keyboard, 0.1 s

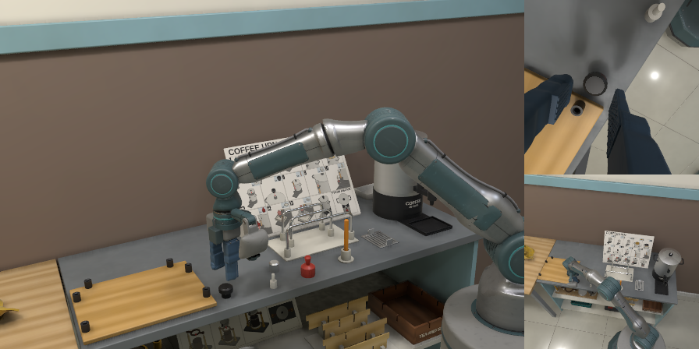R -103 654 1143, 0 100 1, 63 1 -78, 46. Base. Camera 1550, -1 33 94, 100 4 0

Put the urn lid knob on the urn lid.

> f3 w1
